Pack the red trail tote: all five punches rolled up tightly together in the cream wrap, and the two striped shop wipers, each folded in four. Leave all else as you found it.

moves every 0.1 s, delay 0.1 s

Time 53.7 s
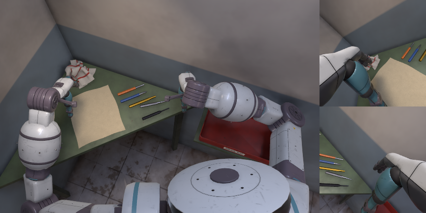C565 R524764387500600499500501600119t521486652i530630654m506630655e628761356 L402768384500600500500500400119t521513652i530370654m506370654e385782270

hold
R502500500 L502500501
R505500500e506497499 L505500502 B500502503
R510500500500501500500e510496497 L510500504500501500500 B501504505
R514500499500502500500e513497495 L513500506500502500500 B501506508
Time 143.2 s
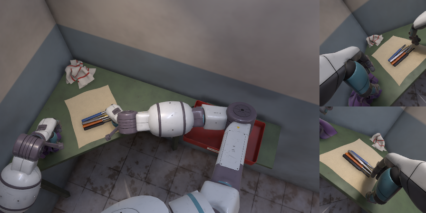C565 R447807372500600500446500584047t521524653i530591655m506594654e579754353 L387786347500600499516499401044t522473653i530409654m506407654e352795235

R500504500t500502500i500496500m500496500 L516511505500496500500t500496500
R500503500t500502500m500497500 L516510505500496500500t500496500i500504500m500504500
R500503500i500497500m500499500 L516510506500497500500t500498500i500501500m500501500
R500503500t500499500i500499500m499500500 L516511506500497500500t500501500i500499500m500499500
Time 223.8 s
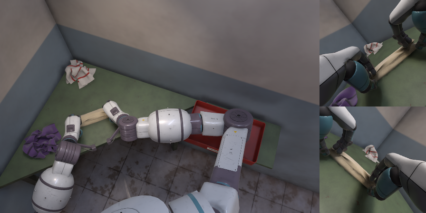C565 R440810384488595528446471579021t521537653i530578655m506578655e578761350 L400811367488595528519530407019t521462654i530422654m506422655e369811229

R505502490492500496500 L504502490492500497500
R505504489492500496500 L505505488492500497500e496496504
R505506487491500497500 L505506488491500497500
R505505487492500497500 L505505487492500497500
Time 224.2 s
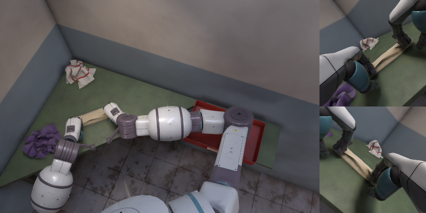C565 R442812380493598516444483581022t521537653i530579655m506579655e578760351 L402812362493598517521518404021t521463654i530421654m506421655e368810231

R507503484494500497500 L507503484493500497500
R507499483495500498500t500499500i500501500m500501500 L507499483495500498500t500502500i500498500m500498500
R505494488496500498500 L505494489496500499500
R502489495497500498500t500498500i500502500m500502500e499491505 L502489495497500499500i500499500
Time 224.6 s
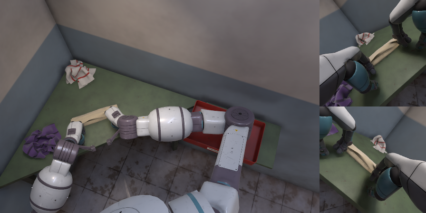C565 R445813373497600507444492582022t521537653i530579655m506579655e579759351 L404813356497600507521508403022t521463654i530421654m506421655e368810231

R500484499496500498500t500497500i500502500m500503500e497487507 L500483499496500498500t500502500i500498500m500498500
R500482500496500498500t500498500m500502500e497487506 L500480499496500498500
R500483499496500499500t500498500i500502500m500502500 L500481499496500499500t500503500i500497500m500498500
R500488499497500499500 L501488499497500499500
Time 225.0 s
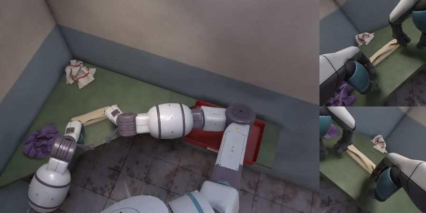C565 R445807371499600502444498583027t521534653i530581655m506582655e578755353 L405807354499600503521503402027t521465654i530418654m506418655e367808236

R500494500 L500494500i500499500m500499500
R500498500
hold
hold
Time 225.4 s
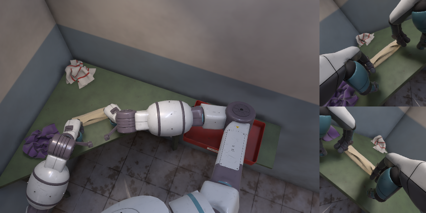C565 R445804371500600500444500583030t521533653i530583655m506583655e578753353 L405804354500600500521500402030t521467654i530417654m506417655e367807238

R498499503499498500500 L499499503498502499500
R495498507497497499500 L498497508497504498500
R491497512495495498500 L497496514496505498500
R488496515493493498500 L496496518494507497500
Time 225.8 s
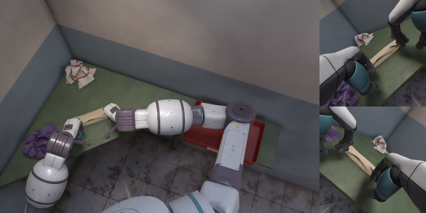C565 R445803372501600498442502581030t521533653i530583655m506583655e577753354 L405803355501600498519498402030t521467654i530417654m506417655e367806241

R488495517493492498500 L496495519493508496500
R488495516493492498500 L495494520494508496500
R487495516494493499500 L496496520495507497500
R486497517495494499500e484493508 L496498521495506498500
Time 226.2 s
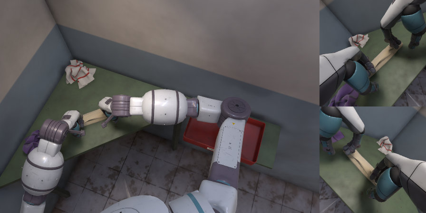C565 R440802378505599489434512574030t521533653i530583655m506583655e571750357 L404801362505599489507488401030t521467654i530417654m506417655e366801250

R484502519497496499500e481496508 L497503524
R483505521e480500506 L497506527499501499500
R485506517e483503504 L497507523
R489503513e488502503 L498504516
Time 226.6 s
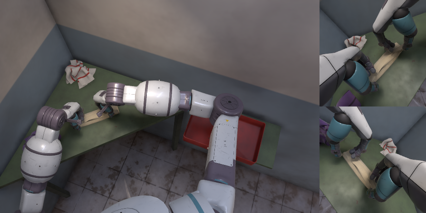C565 R433802385508598484430517569030t521533653i530583655m506583655e563749360 L402802372507598483502483401030t521467654i530417654m506417655e367798260

R494504506e494502501 L499504508
R498505502 L500505503
R500507500 L500507500
R500510499 L500510499
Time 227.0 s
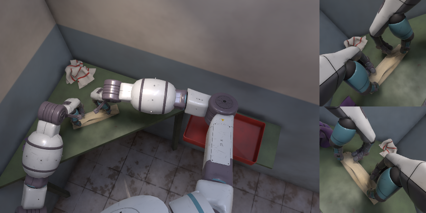C565 R430804389507598484430516569030t521533653i530583655m506583655e560750361 L402805376507598483502483401030t521467654i530417654m506417655e369797262

R500509500 L500509500
R500507500 L500507500
hold
hold
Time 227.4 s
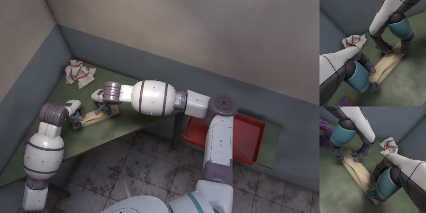C565 R430807389507598484430516569030t521533653i530583655m506583655e560751360 L402808376507598484502483401030t521467654i530417654m506417655e369798261

R500500500
hold
R500501500
R501501499 L501501499
R501502497 L501501497
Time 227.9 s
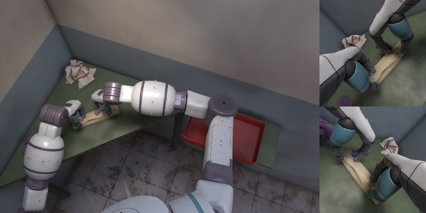C565 R430808388507598484430516569030t521533653i530583655m506583655e560751360 L402808376507598484502484401030t521467654i530417654m506417655e369799260

R502501495 L502501495
R503501493 L502500493
R503500493 L503500493
R503500493 L503500493
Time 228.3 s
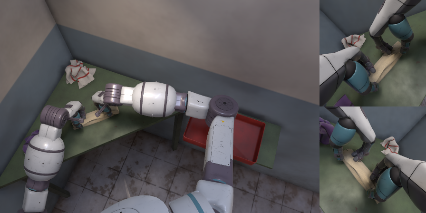C565 R431808387507598484430516569030t521533653i530583655m506583655e561752360 L403808374507598484502484401030t521467654i530417654m506417655e369799259

R503500493 L504500493
R503500492 L503500493
R502500493 L503499494
R502500496 L502499496
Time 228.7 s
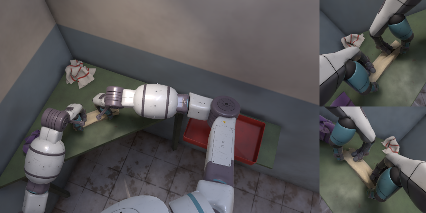C565 R432808384507599484430516569030t521533653i530583655m506583655e563752359 L404808371507598484502484401030t521467654i530417654m506417655e369800257

R501500498 L501500498
hold
hold
hold
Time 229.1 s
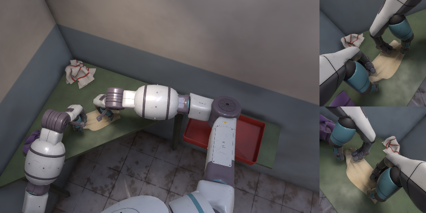C565 R433808382507599484430516569030t521533653i530583655m506583655e564752359 L404808370507598484502484401030t521467654i530417654m506417655e369801256

hold
R501498498 L501501494
R503496497 L502503488
R505492495 L502505485
R506490494 L502505485
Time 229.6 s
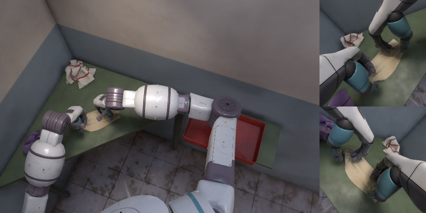C565 R433807382507598484430516569030t521533653i530583655m506583655e564752359 L405809368507598484502484401030t521467654i530417654m506417655e368801254

R508491494 L501507486
R510493494e511493499 L501508487
R511494495 L501507487
R511493495t500499500i500501500m500501500 L501506486
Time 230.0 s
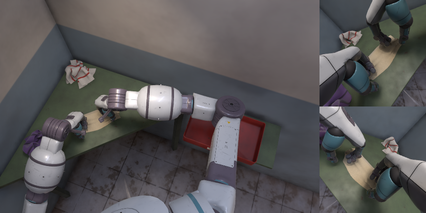C565 R436804379507599484430516569030t521533653i530583655m506583655e568750358 L405811362507598484502484401030t521467654i530417654m506417655e367803248

R510495496500501500500 L501506486
R507496497501502501500 L500506486
R505498499502503501500t501498500i500502500m500502499 L501504485
R505498501503504501500i500501500m500501499 L500501485
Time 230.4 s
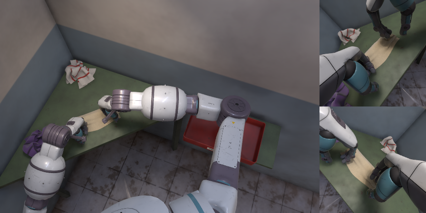C565 R440802378506599485430515570031t521532653i530584655m506584655e572749357 L406814356507598484502484401030t521467654i530417654m506417655e367805243

R504499501503504501500t500497500i500503500m500503500 L501500484
R504499500503504501500i500501500m500501500 L499499485500500500500
R504499500503504501500t500497500i500503500m500503500 L496494488502500501500
R504499500503504501500t500499500i500501500m500501500 L492489492503500501500
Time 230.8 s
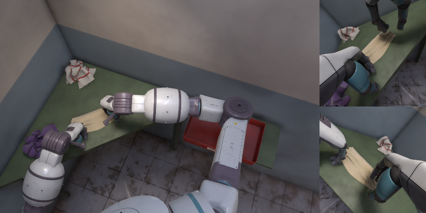C565 R442801378503599489435510575037t521529653i530586655m506586654e575749356 L406814349507599485502484401030t521467654i530417654m506417655e365806236

R504499500504504500500t500497500i500503500m500503500 L487482493505500502500
R504499501504504500500t500498500i500501500m500501500 L482476492506500503500
R504499501503504501500t500497500i500503500m500503500 L479474494506500503500
R504499501503504501500t500499500i500501500m500501500 L477475496505500502500
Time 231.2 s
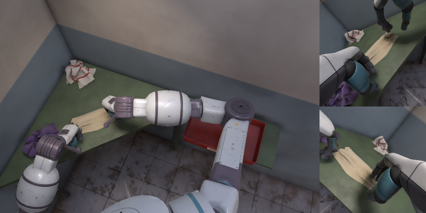C565 R444801379502600494439506579042t521527653i530589655m506589654e576750355 L401807347504600491502491400030t521467654i530417654m506417655e361804232

R504499501503504501500t500497500i500503500m500503500 L476475499504500501500
R504499501503504501500t500499500i500501500m500501500 L477476499503500501500
R503500500503503501500t500497500i500503500m500503500 L481480500503500501500
R502500500502502500500i500502500m500502500 L486486499502500501500
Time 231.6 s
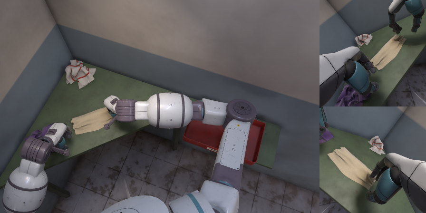C565 R445800379500600498444502583046t521525653i530591655m506591654e577751354 L391796346501600498502498400030t521467654i530417654m506417655e355799229

L492492500501500501500
hold
hold
hold
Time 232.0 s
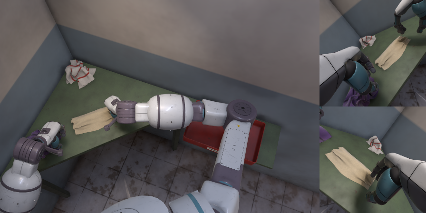C565 R446800379500600500445500584050t521523653i530593655m506593654e578751354 L387792346500600500502500400030t521467654i530417654m506417655e353797229

hold
hold
L500500499
hold
hold
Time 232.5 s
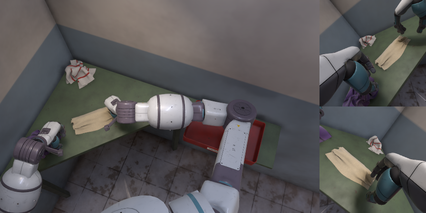C565 R446800379500600500445500584050t521523653i530593655m506593654e578751354 L387792346500600500502500400030t521467654i530417654m506417655e353798229

hold
R495501501500501500500t501497500i500503500m500503500e495499503 L498499501
R488502501500502500500t501493500i500507500m500507500e487501505 L495498502500501500500i500499500m500499500
R480503503500504500500t500490500i500509500m500509500e478505507 L491498503
R475503504501505500500t500492500i500508500m500508500e472507508 L488497504t500501500
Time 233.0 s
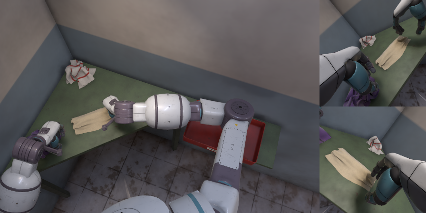C565 R443801380500600499447500585060t522518653i530598655m506598654e575751355 L386792346500600500502500400031t521468654i530416654m506416655e353797229

R472504504501505500500t500495500e469508508 L488497504500501500500i500499500m500499500
R472503504501504500500e468507507 L488496504
R472503504500505500500e468506506 L488496504500501500500t501502500i500499500m500498500
R472504503500505500500e468506505 L488497504t501501500m500499500
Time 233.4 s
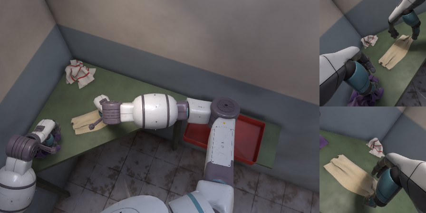C565 R432802381500600500453500588072t521512653i530604655m506604654e563754358 L381791348500600500501500400033t521468654i530415654m506415655e351795229

R472504504501505500500e469506504 L488497505501501500500t500502500i500499500m500499500
R473505504501504500500e470506504 L488497505
R474507503500504500500 L488496504500501500500t500502500i500498500m500498500
R477511502500503501500 L488496504500501500500t500501500i500499500m500499500
